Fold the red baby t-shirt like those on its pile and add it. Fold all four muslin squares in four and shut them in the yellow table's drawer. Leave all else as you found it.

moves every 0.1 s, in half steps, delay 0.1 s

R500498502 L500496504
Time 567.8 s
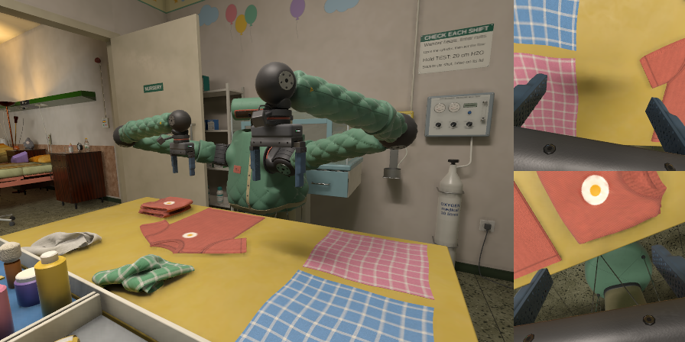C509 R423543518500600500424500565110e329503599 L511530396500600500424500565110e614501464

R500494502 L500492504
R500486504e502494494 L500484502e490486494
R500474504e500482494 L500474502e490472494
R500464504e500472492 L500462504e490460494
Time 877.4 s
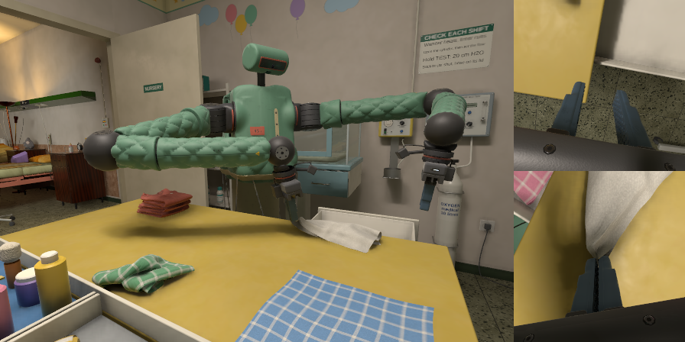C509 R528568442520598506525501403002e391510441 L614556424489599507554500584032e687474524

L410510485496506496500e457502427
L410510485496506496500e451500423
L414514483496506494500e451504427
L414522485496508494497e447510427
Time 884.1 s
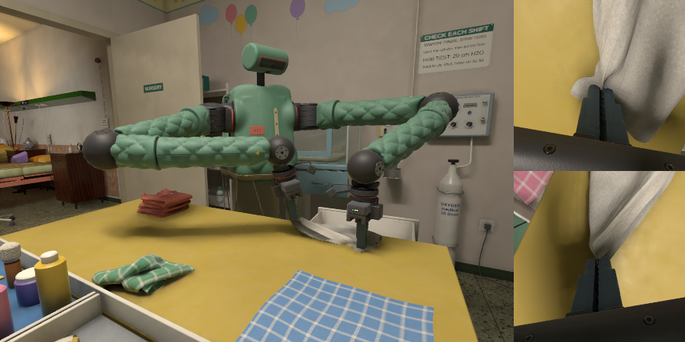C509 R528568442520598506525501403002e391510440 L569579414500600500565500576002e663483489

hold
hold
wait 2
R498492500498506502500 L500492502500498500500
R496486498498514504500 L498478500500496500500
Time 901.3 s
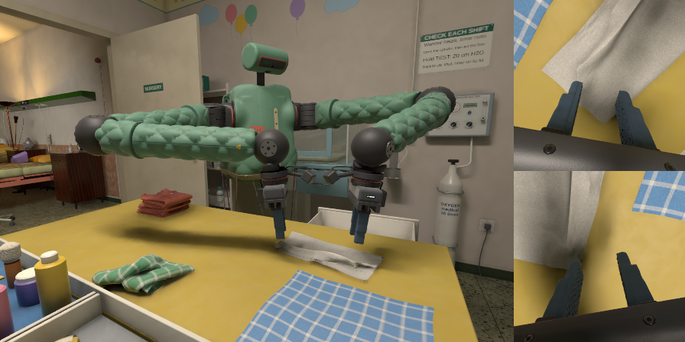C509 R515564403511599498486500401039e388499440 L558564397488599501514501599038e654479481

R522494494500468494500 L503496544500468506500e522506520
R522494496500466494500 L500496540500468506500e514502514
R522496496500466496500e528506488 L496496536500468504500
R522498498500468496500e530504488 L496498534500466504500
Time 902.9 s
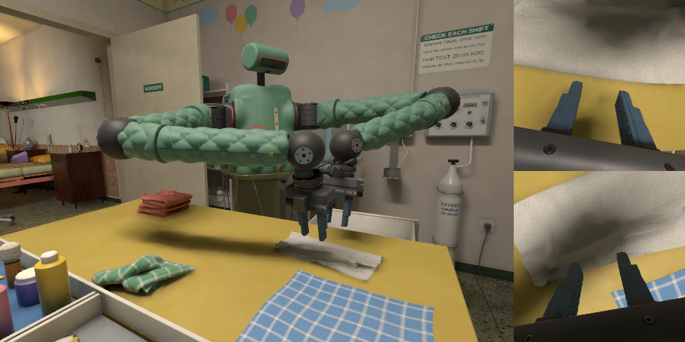C509 R534565401513598515574501432039e407502433 L553565421486598485426500567038e666478492

R514510504500474500500 L486512508500476500500e486512484
R510508504500482500500 L490510506500482500500e488506486
R506504502500488500500 L492504504500488500500
L496500504500494500500
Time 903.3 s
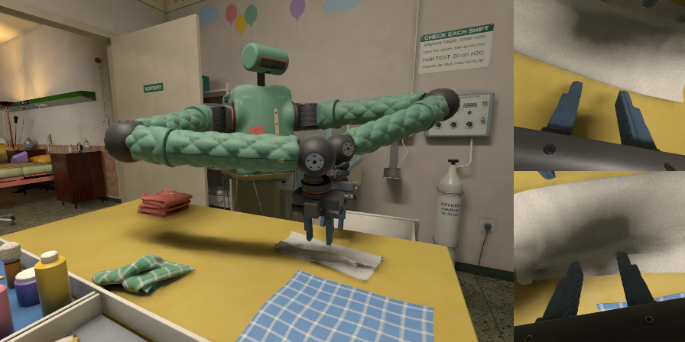C509 R538568401510598518585501447039e412503431 L551568422489598482415500553038e664479490

hold
hold
hold
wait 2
R498496502
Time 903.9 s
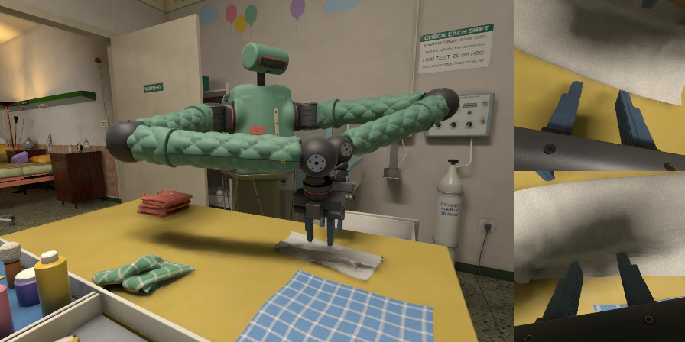C509 R538568401510598518586501449039e413503431 L551568423489598482414500551038e663479490

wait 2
R498498502
hold
R498500502 L500500500
R498510500498502498500 L500510496500502500500
R498520498498506498500 L498520492500506500500
R496526496500506500500 L498526488500508500500
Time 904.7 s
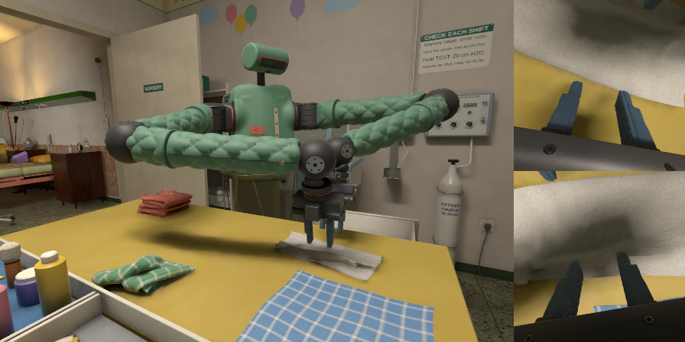C509 R538570401511598517585500448039e412504431 L551570422489598482414499552038e663479490

R496528496500508500500 L498526486498508498500
R496530496500508500500 L500526488498506498500
R496528498500506498500 L498526490500506500500
R498514498500504498500 L498516494500504500500
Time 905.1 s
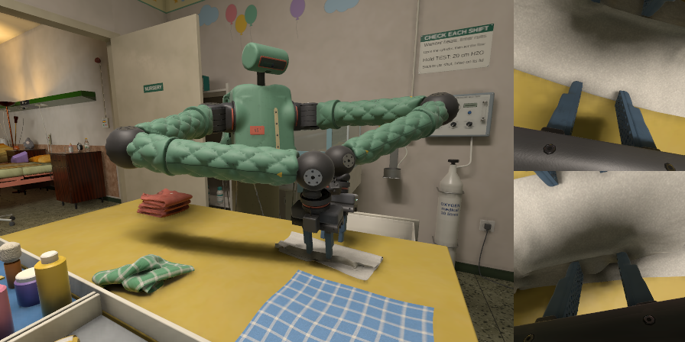C509 R537577399512598517583500444039e412507432 L551576419489598482417500556038e662483488

R498502500e508502498
hold
hold
hold
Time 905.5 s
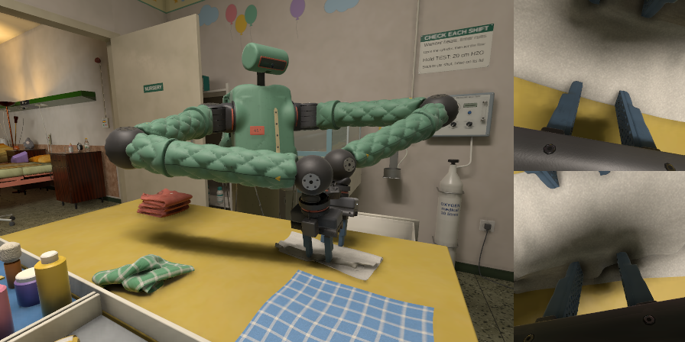C509 R537578399513598517582499443039e411508432 L550578418488598483418500557038e661485487

hold
R500500502
R500502502 L498500502
R500504504 L498504500
R500504504 L498504500
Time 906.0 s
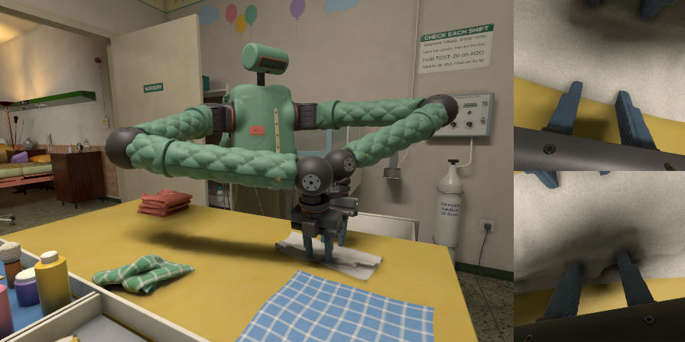C509 R537578399513598517582500442039e412508432 L550578418488598483418500557038e661485487

R500504504500500500493 L498504502500500500494
L498504502
hold
hold
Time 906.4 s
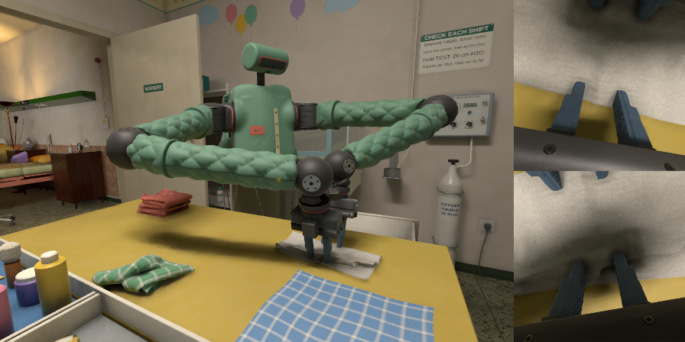C509 R537579399512598517582500442032e412508432 L550579418488598483418500557032e661485487

R500504502500500500493 L500504500500500500493
hold
hold
hold
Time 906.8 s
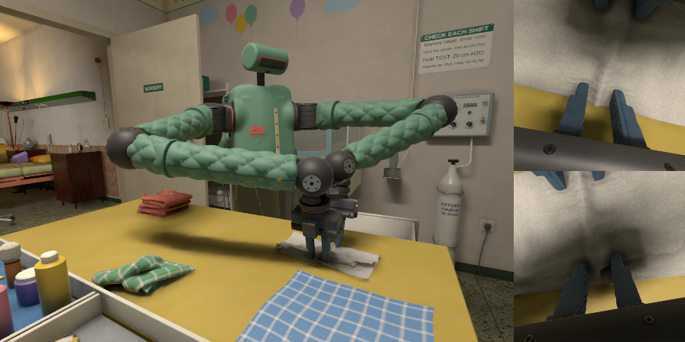C509 R537579399512598517582500442025e412508432 L550579418488598483418500557025e661485487

R500502502498500498493 L500504502500500500493
hold
hold
R500504502500500500500
R500504502500500500493 L500504502500500498493
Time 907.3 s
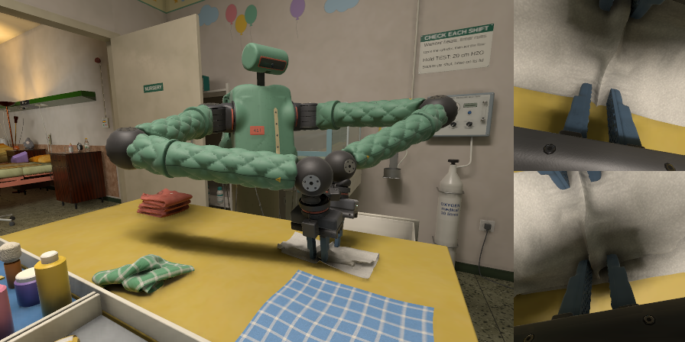C509 R537579399512598516582499442018e412508432 L550579418488598483418500557018e661486487

R500502502
hold
hold
R500504502500500500494 L500504502498500500494
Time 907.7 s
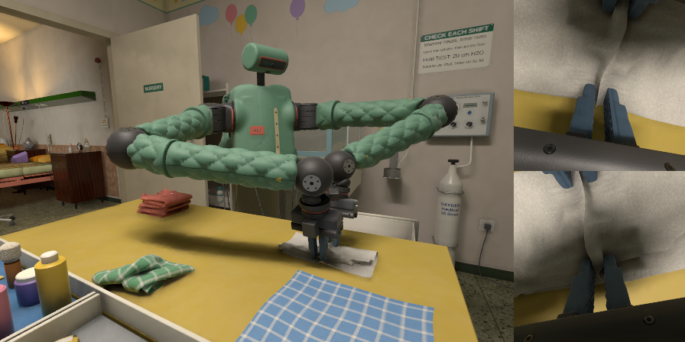C509 R537579399512598517582500442012e412508432 L550579418488598483418500557012e660485487

R500504502500500500494 L500502502498500500494
R500502504500500500495 L500504504
R500502504500500498495
R500504502500500498495
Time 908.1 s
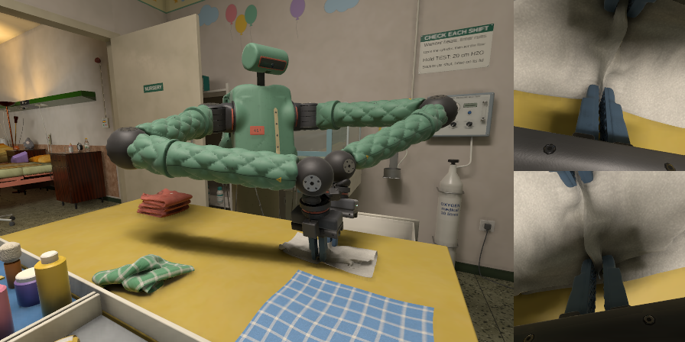C509 R537579399512598517582500442010e412508432 L550579418488598482418500557004e661485487

hold
hold
R500502504
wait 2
R500504502
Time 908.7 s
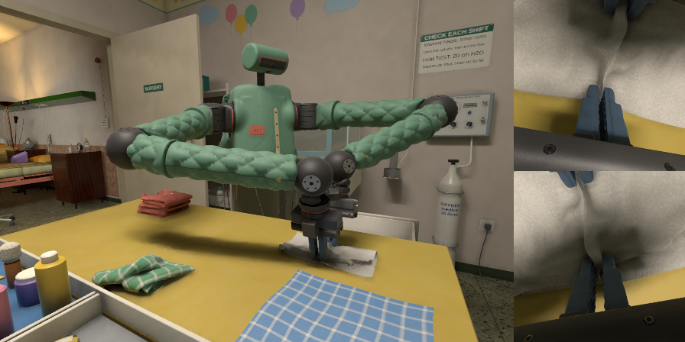C509 R537579399512598517582500442010e412508432 L550579418488598482418501557004e661485487

hold
hold
hold
hold
R500502504
hold
R500504502
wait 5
R500502504
hold
hold
R500504502
hold
hold
hold
R500502504
hold
R500504502
hold
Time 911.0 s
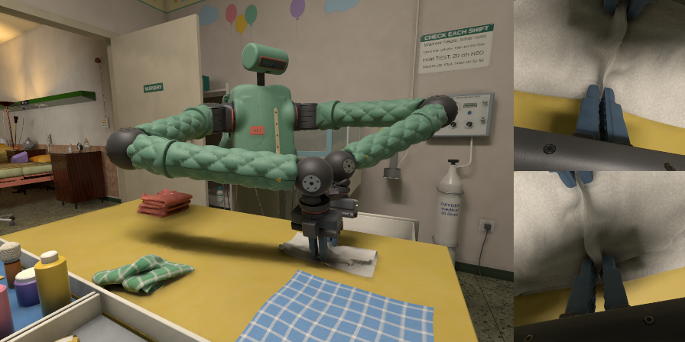C509 R537579399512598517582500442010e412509432 L550579418488598482418501557004e661485487

hold
hold
hold
hold
R500502504
hold
hold
R500504504
hold
hold
hold
R500502502
hold
R500504504
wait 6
R500502504500500500510
R500500504500500500515
hold
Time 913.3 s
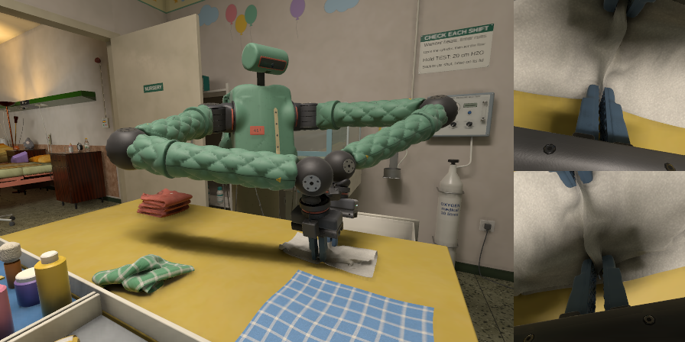C509 R537579399512598517582500442010e412509432 L550579418488598482418501557004e661485487

R498498502500500500508
hold
R500498502500500500508
R500496504
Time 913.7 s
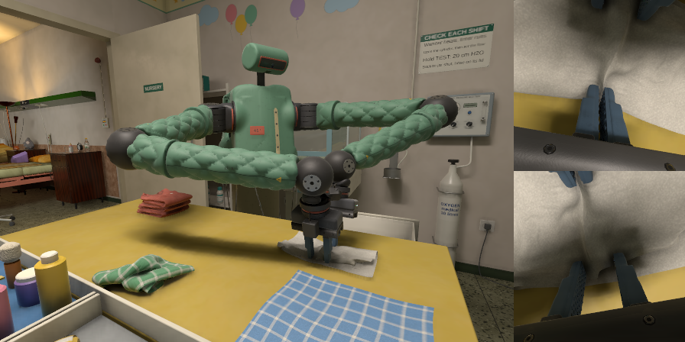C509 R537579399512598517582500442032e412508432 L550579418488598482418501557004e661485487

R500494502
R498486498
R496478496
R492480492
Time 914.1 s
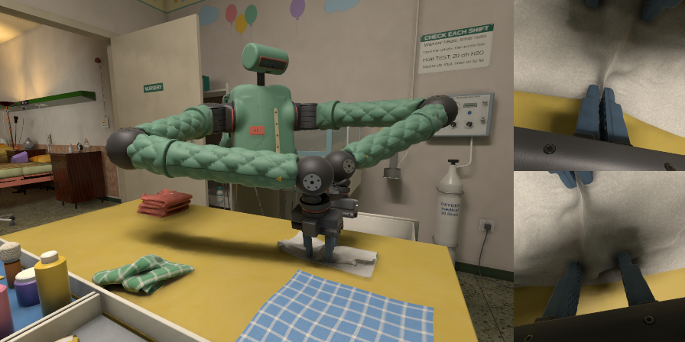C509 R537578399512598517582500442040e412508432 L550579418488598482418501557004e661485487

R492488492
R494494494
hold
hold
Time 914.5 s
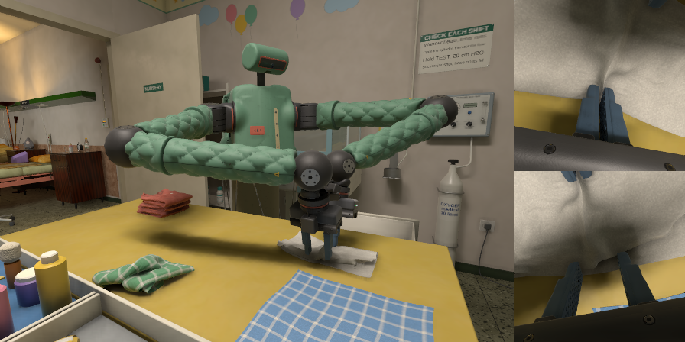C509 R536575397512598517582500442040e411507432 L550579418488598482418501557004e661485487

hold
R500502502500494500500
R500508500500490500500
R500510500500490500500
R498510500500490500500
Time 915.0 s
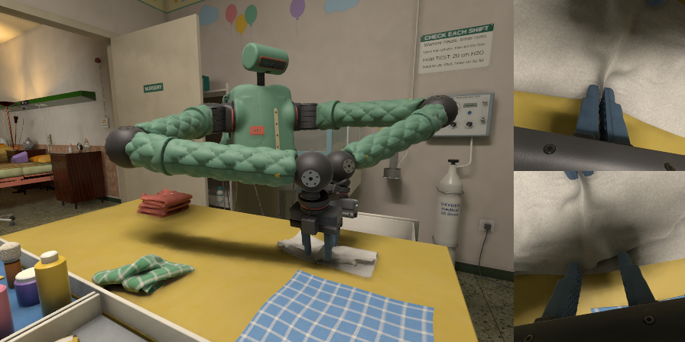C509 R536576397511598517584500445040e412507432 L550579418488598482418501557004e661485487

hold
R500500502
hold
hold
hold
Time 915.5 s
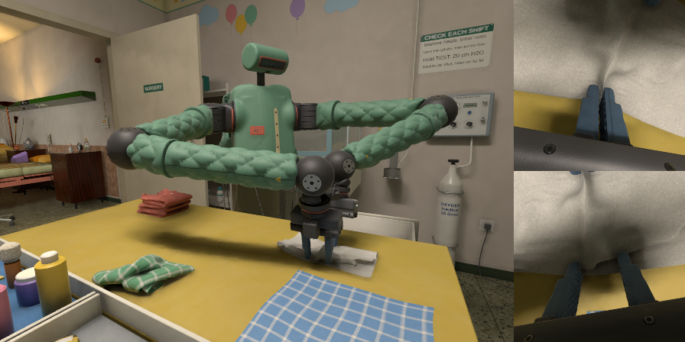C509 R536578397511598518586500449040e412508432 L550579418488598482418501557004e661485487

R500500502
R500502502
R500504504
R500504504500498500493
hold
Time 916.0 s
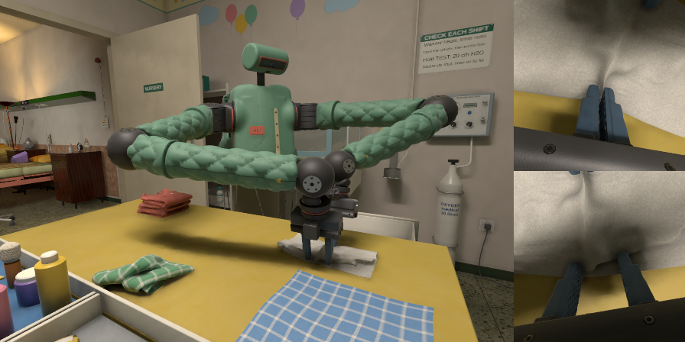C509 R536579397511598518586500449040e413509432 L550579418488598482418501557004e661485487

hold
R498502502
R498504502500500500491
hold
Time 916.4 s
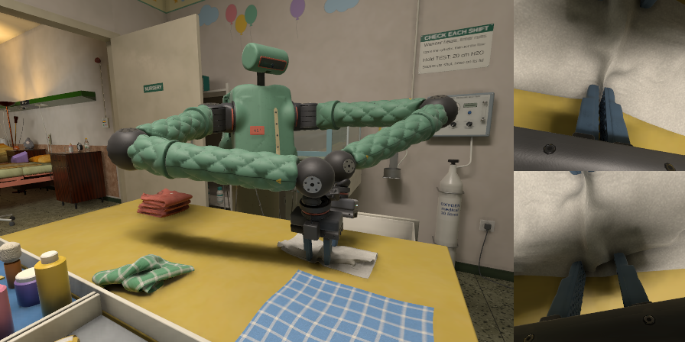C509 R536579397510598518587500450025e413509432 L550579418488598482418501557004e661485487

R500504502
hold
R500504502500500500494
hold
R498504504500500500493
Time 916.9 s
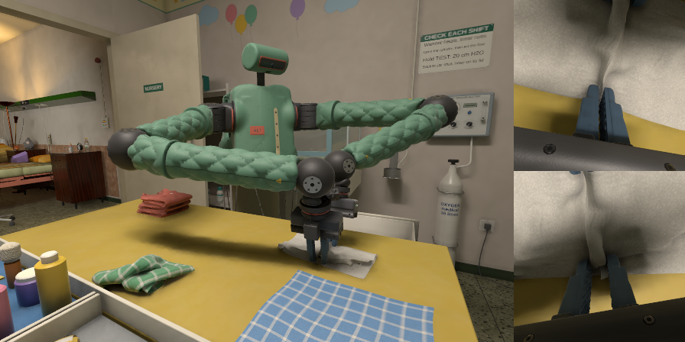C509 R536579397510598518586500450019e413509432 L550579418488598482418501557004e661485487

hold
R498504502500500500494
R500504502500500500494
R500504504500500500495
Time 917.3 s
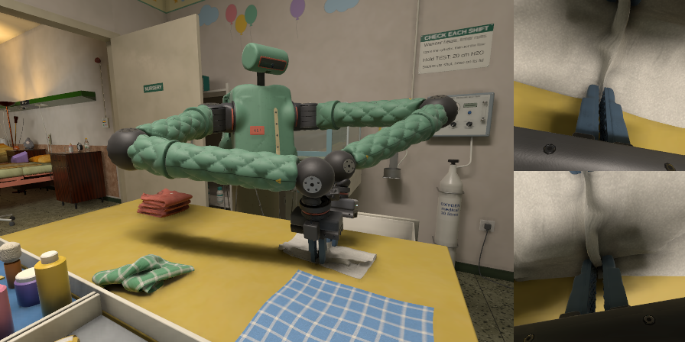C509 R536579397510598518586500450009e413509432 L550579418488598482418501557004e661485487

R500504504500500500495
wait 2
R498498502 L500500502
R498492502 L500494502
R498482502 L498484502
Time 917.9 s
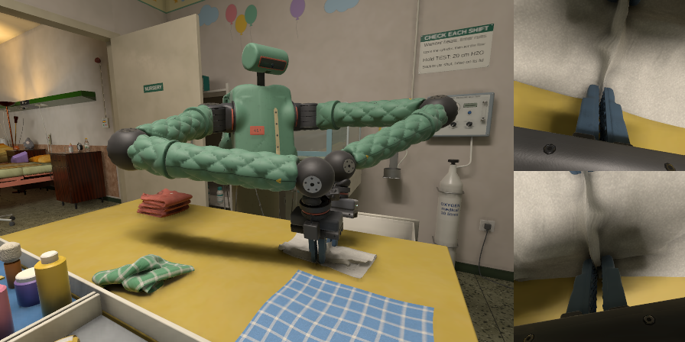C509 R536579397510598518586500450008e413509432 L550579418488598482418501557003e661485487

R500474504 L498476504
R500472504 L498474504
R498476504 L500476502
R498482502 L500482502
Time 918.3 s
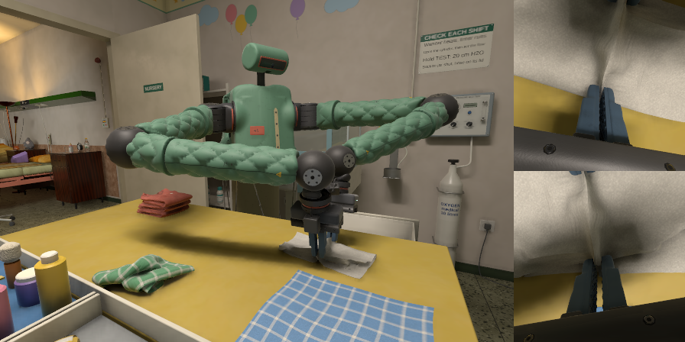C509 R536575397511598518586500450008e412507432 L550575418488598482418500557003e661484488

R500488500 L500490502
L498496502
L498496500
hold
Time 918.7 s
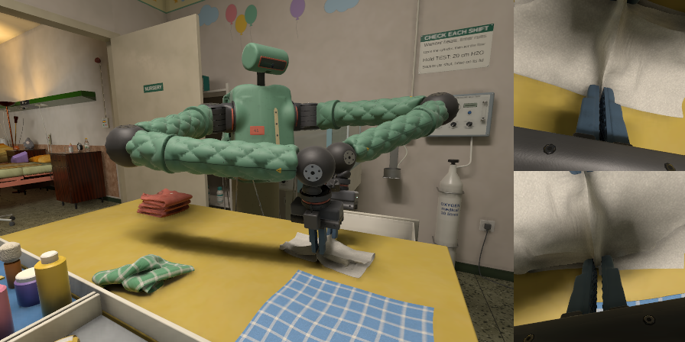C509 R536573397510598518586500450008e412506432 L550573418488598482418500557003e662483488

hold
hold
R500502506 L500504502
R502508508 L500510502
R504510510 L500512502
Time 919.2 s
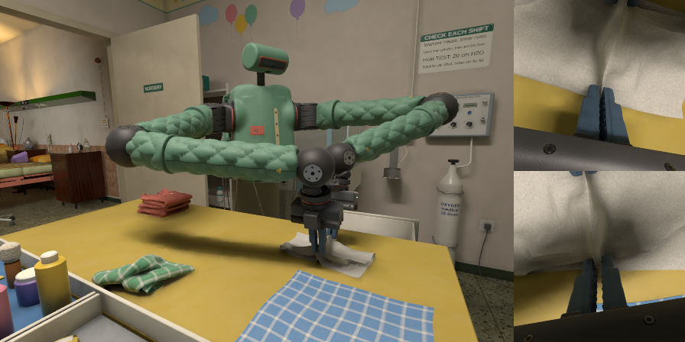C509 R536574398510598518586500450008e412507432 L550574418488598482418500557003e661483488

R504510508 L498510502
R504510510 L498510502
R502510508500500500510 L498510502
R502504506 L500506502
